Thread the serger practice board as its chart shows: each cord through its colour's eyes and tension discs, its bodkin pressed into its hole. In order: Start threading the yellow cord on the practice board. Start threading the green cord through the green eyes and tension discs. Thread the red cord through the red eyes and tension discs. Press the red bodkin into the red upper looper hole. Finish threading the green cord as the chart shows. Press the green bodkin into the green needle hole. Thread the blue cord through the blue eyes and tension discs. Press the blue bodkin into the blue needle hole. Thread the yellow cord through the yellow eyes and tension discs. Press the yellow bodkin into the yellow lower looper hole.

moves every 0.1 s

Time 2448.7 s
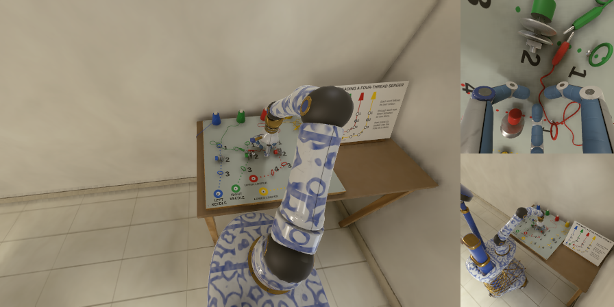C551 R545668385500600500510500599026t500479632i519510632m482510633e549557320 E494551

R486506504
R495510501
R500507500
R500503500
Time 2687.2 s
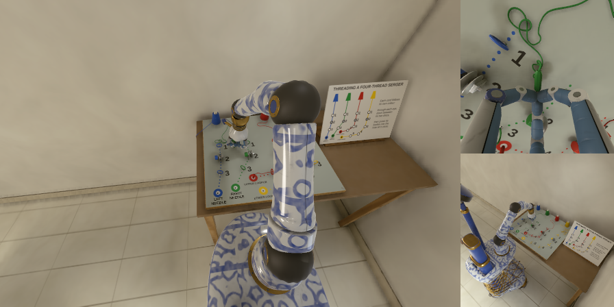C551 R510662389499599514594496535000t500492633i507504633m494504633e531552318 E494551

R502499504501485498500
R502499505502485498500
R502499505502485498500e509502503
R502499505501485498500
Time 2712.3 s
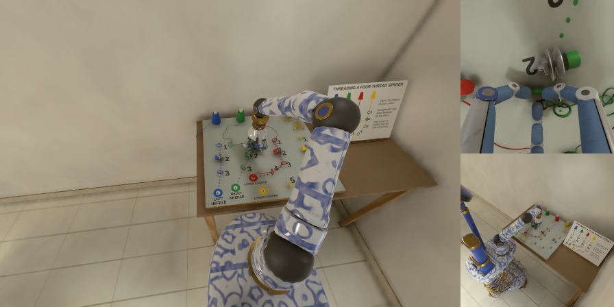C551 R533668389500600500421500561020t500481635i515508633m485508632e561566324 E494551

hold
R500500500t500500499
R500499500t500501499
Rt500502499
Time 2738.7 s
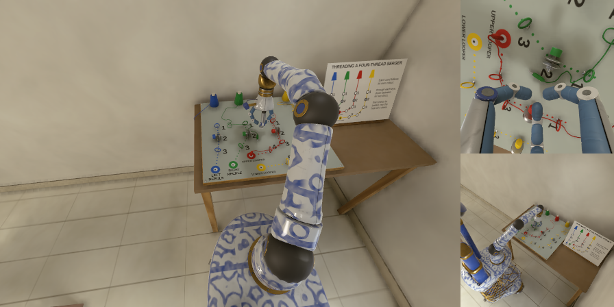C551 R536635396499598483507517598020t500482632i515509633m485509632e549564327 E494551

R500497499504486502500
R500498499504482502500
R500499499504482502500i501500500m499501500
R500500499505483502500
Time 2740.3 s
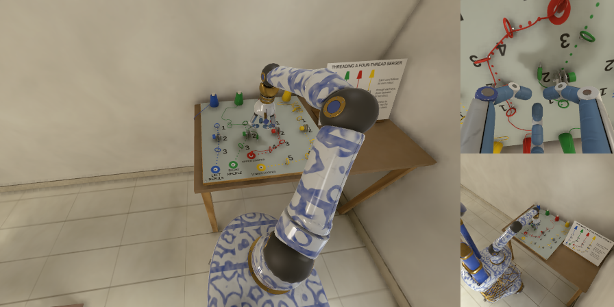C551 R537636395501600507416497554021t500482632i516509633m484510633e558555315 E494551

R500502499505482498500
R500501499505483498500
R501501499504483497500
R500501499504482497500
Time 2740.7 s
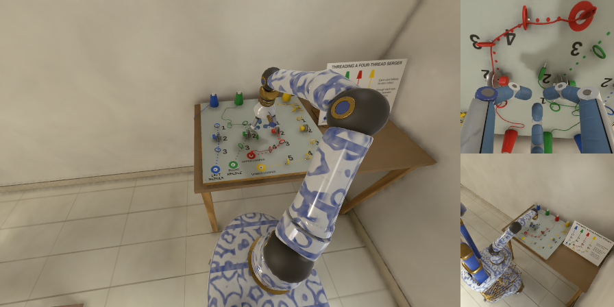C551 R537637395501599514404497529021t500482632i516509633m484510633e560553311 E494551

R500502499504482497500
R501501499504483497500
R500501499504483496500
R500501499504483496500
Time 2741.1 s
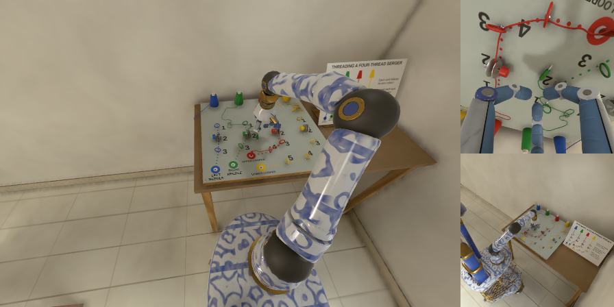C551 R537637395502598520400501502021t500482632i516509633m484510633e561552309 E494551

R500501499504483496500
R501502499504483496500e507500495
R500502499504483495500
R501502499504483495500
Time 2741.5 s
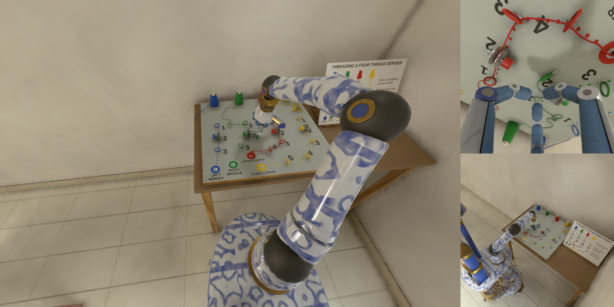C551 R537638394502596526403508476021t500482632i516509633m484510633e563551306 E494551

R500502499504483495500
R500502499504483494500
R500502499504483494500
R500502499504483494500
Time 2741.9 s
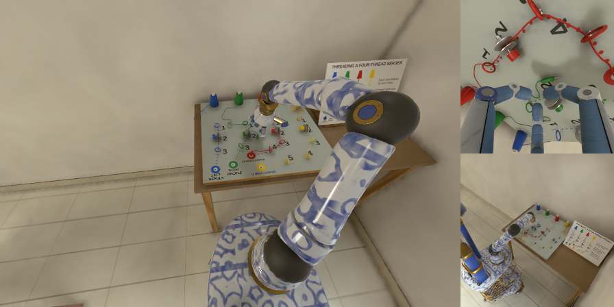C551 R537639394502595532414518453021t500482632i516509633m484510633e565550304 E494551

R500502500504484494500
R500502499504484493500
R501502499504484493500
R501502499504484493500
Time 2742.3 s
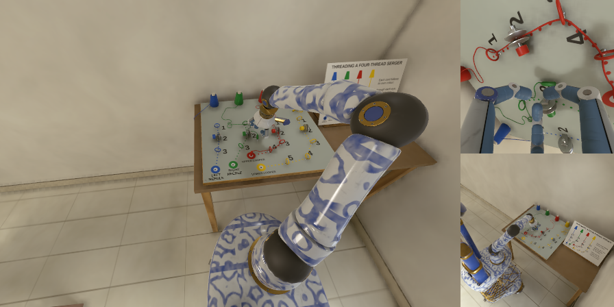C551 R537640394503592538431530434021t500482632i516509633m484510633e566549302 E494551

R500503499504484493500e505501496
R500503499504484492500
R500503499504484492500
R500503499504484492500
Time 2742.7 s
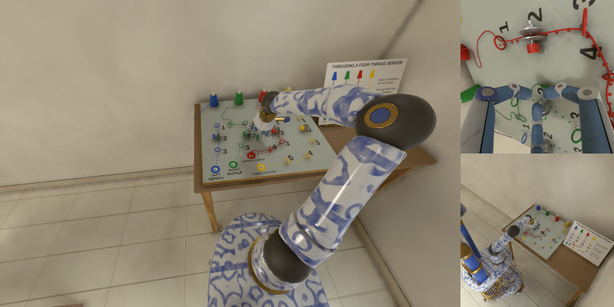C551 R537641394503590544453541422021t500482632i516509633m484510633e567549301 E494551

R500503499504484491500
R500504499503484491500
R500504499503485491500
R501506499504486491500
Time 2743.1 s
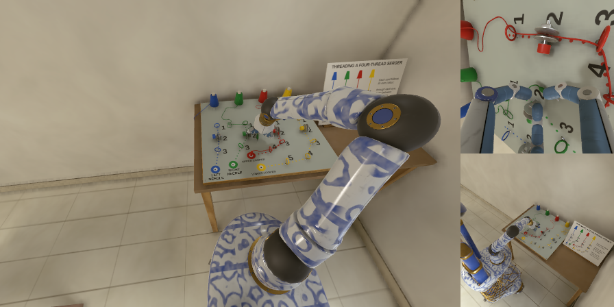C551 R537643394504587549479549415021t500482632i516509633m484510633e567548299 E494551

R500507499504487492500
R500505499502492495500
hold
R500500500
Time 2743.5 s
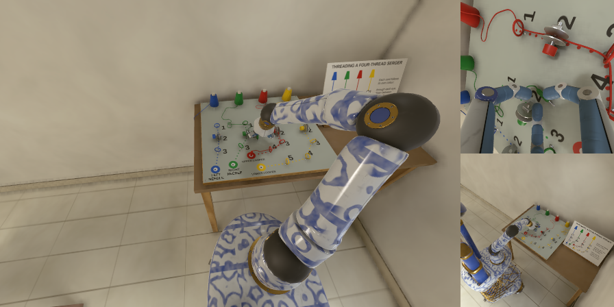C551 R537645394504585553494553416021t500482632i516509633m484510633e566548299 E494551

hold
hold
R497504498500498500500
R494508497500497500500
R494511498
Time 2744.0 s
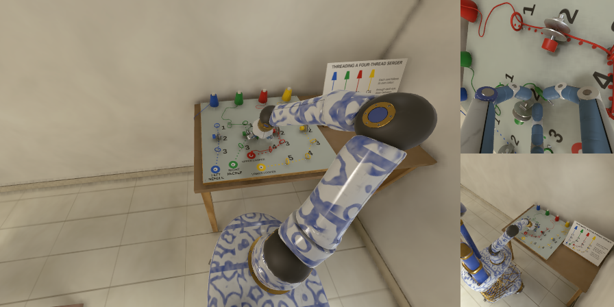C551 R536647393503585553496553415021t500482632i516509633m484510633e566548300 E494551

R495512500
R497511501e503506509
R499509502e504506508
R500507502
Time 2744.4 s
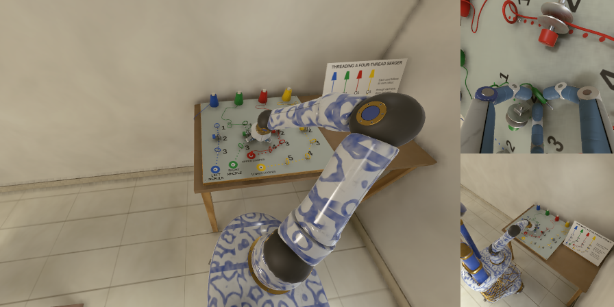C551 R534652393503585553496553415021t500482632i516509633m484510633e566550304 E494551

R499506501
hold
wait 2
Ri500502501m500501501
R500500501t500503500i498500501m502500501
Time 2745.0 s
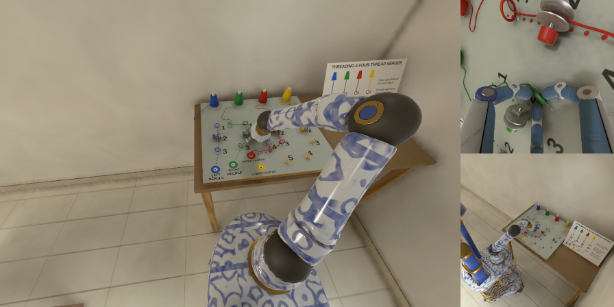C551 R534653394503585553496553415020t500482632i516508632m484509632e566551305 E494551

Rt500505500i496499501m504499501
Rm504498500
Rt500504500i495498500m504498500
R500500500t500501499i497499498m503499498
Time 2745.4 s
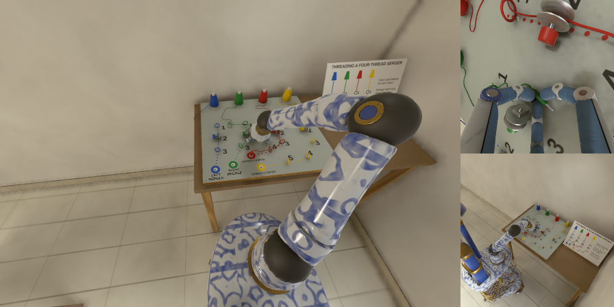C551 R534653394503585553496553415011t500487632i512506633m488507633e566551305 E494551

Rt500501499i497499498m502499498
Rt500501499m502499498
Rm502499499
hold
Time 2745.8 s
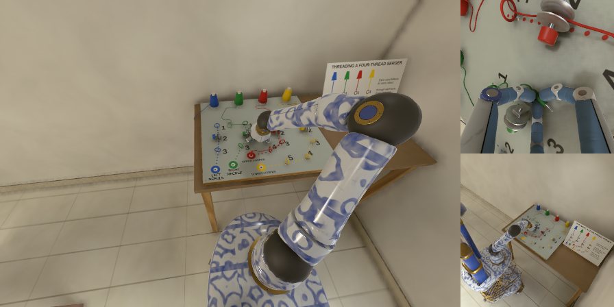C551 R534653394503585553496553415010t500488631i512506632m488506632e566551304 E494551

hold
R501497499
R501494499
R501493499
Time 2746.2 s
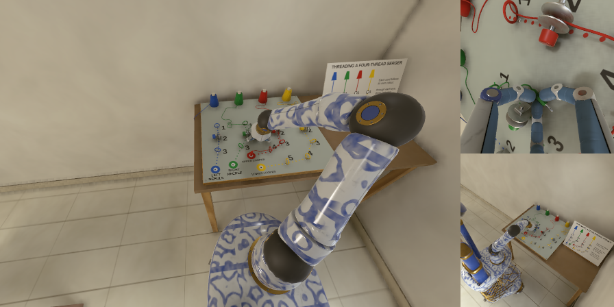C551 R535651393503585553496553415010t500488631i512506632m488506632e566550304 E494551

R501493499
R501492499
R501492499
R502493499
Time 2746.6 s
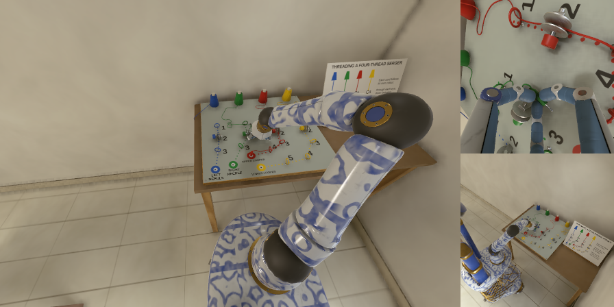C551 R535648393503585553496553415010t500488631i512506632m488506632e566549301 E494551

R502494499
R500496500
hold
hold
hold
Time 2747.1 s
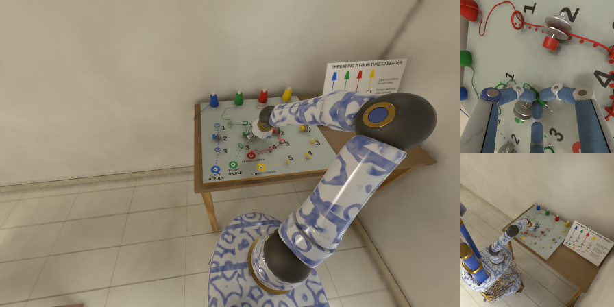C551 R535647393503585553496553415010t500488631i512506632m488506632e566548300 E494551

R500495499
R499491498
R499487498499499500500
R498484498498498500500
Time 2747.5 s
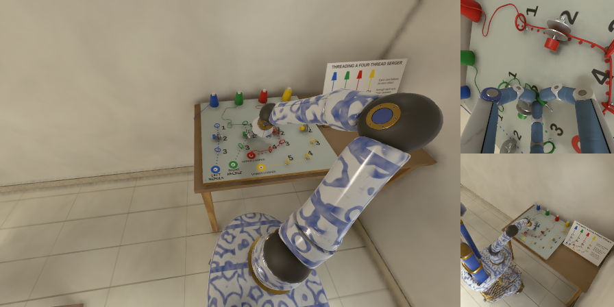C551 R535643392502585553497553415010t500488631i512506632m488506632e566547298 E494551

R497482498498497500500
R496481497497496500500
R496481497496495500500
R496481497496495500500
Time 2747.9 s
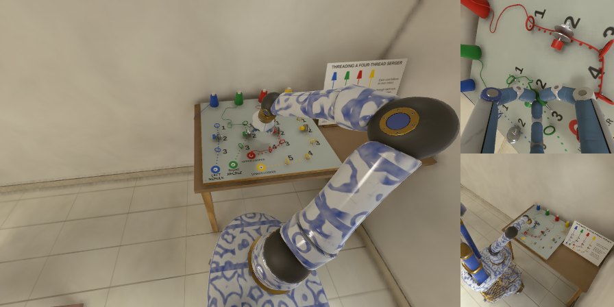C551 R533635391500587549501549413010t500488631i512506632m488506632e569547295 E494551

R495481497495495500500
R494482496495495499500
R493482496496494500500
R492482495496494500500
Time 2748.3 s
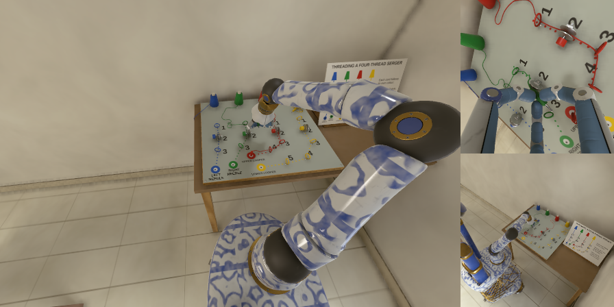C551 R531627389496590543509543410010t500488631i512506632m488506632e572548294 E494551

R492483495496495500500
R491484495496496500500
R491486495497497500500
R491487495
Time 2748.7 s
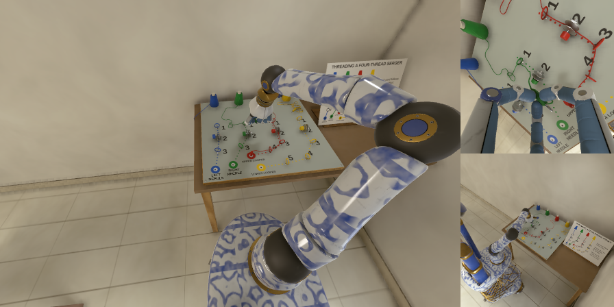C551 R527620386494592538515538409010t500488631i512506632m488506632e572548294 E494551

R492489496
R494492497
R497496498
hold
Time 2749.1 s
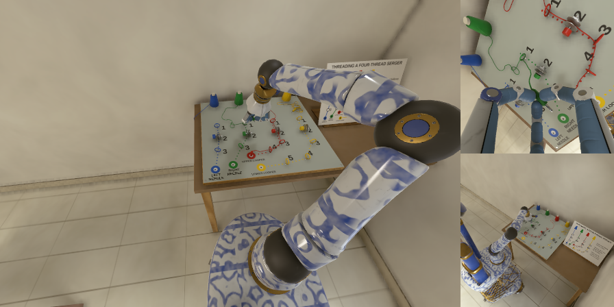C551 R524617385494592538515538409010t500488631i512506632m488506632e570547293 E494551

hold
hold
hold
hold
R500502498
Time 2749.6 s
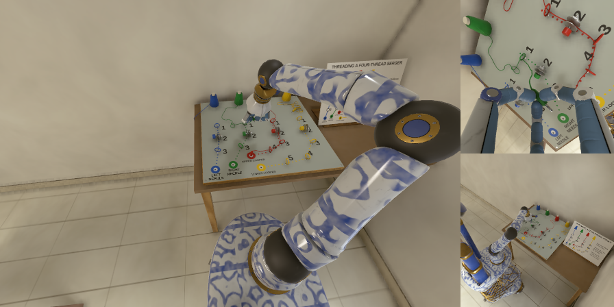C551 R524617385494593537515538409010t500488631i512506632m488506632e570547293 E494551

R501505495
R501507492
R501509491501501500500
R501510491503502500500
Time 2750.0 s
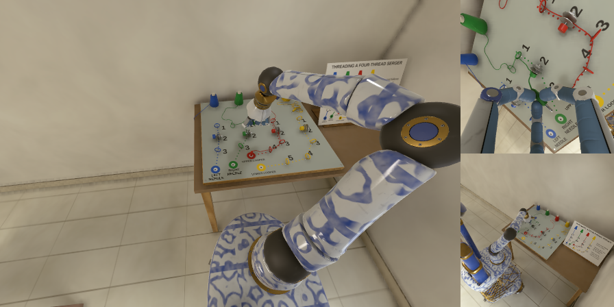C551 R525620382494592539514539409010t500488631i512506632m488506632e570546290 E494551

R501511490503503501500
R501512490503503501500
R501512491504503500500
R500512492505504500500
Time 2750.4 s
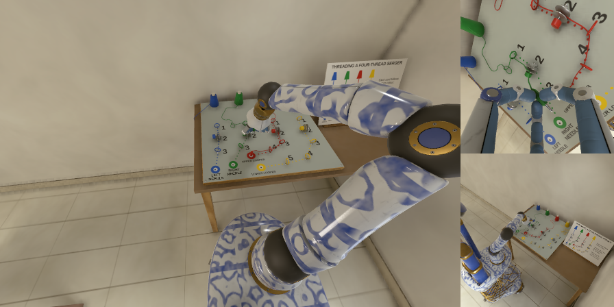C551 R525626378496589545509545411010t500488631i512506632m488506632e568543285 E494551

R500513493504504501500
R500514494504503501500
R501514495504503500500
R500514496504503500500
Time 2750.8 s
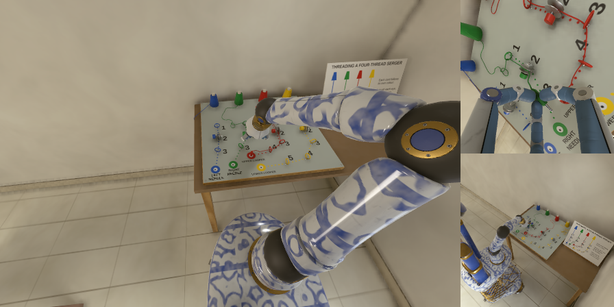C551 R525632376498586550504550414010t500488631i512506632m488506632e562540281 E494551

R500515496503503501500
R499514497502502501500
R499512497502501500500
R500510498
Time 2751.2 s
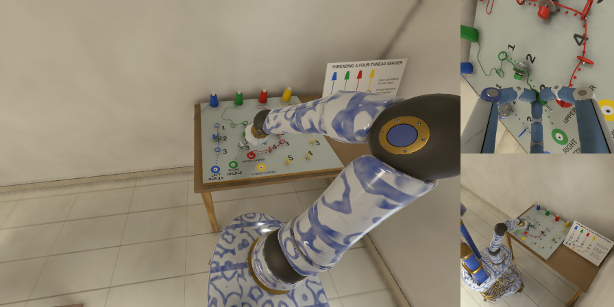C551 R525638374499585553502553415010t500488631i512506632m488506632e555537281 E494551

R500508498
hold
R500501500
hold
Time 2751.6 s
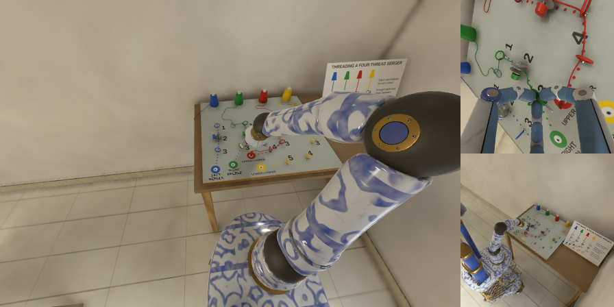C551 R525639374499584553502553416010t500488631i512506632m488506632e554537282 E494551

hold
hold
hold
R497500501
R494499502
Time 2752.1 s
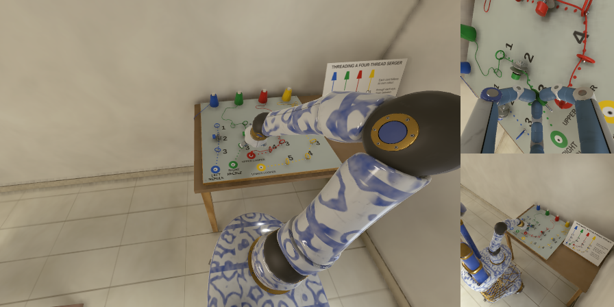C551 R524639374499585553502553416010t500488631i512506632m488506632e553537282 E494551

R491499503500501500500
R490500503500502500500
R487501504499504500500
R486502504499507500500
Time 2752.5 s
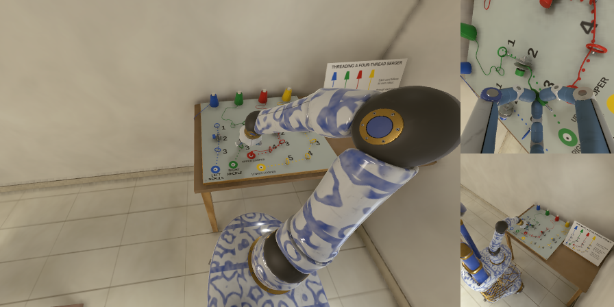C551 R519639376501585553498553415010t500488631i512506632m488506632e551537286 E494551

R485503504499509500500
R485504504499510500500
R485505503499512500500
R485505503500513500500e494508522
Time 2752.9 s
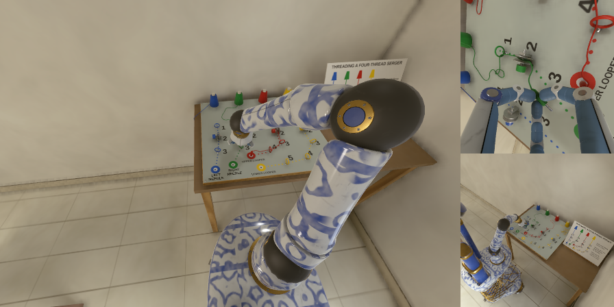C551 R513641378510585551483552416010t500488631i512506632m488506632e548539293 E494551

R485506503500513499500e493509523
R486508503500514500500e490510524
R486509502501514500500
R487509501501514499500
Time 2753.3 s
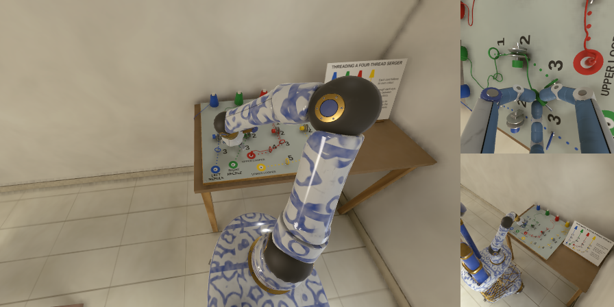C551 R507645379521585549467553422010t500488631i512506632m488506632e544543303 E494551

R488510502501512499500
R490511502501510499500
R493511501501508500500
R494510500501505500500
